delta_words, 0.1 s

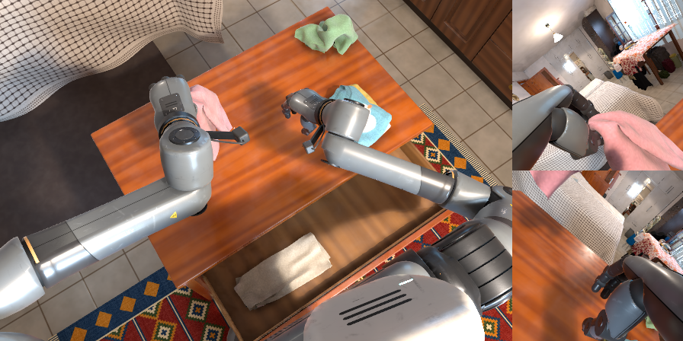R 94 930 489, -4 100 8, -57 -9 82, 41, tips 16 18 123, 26 75 125, 6 76 125, -15 76 121. L -147 694 401, -12 93 35, 33 37 -87, 0, tips 18 -43 121, 25 -59 125, 6 -59 125, -13 -52 121. Base. Camera 1834, -1 93 36, 100 1 0

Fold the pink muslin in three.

R right 0 close 1t500500500i500499500m500499500r500500500 L right 1 up 5 tipaway 0t504476488i498519492m500510496r500499500 B500500500
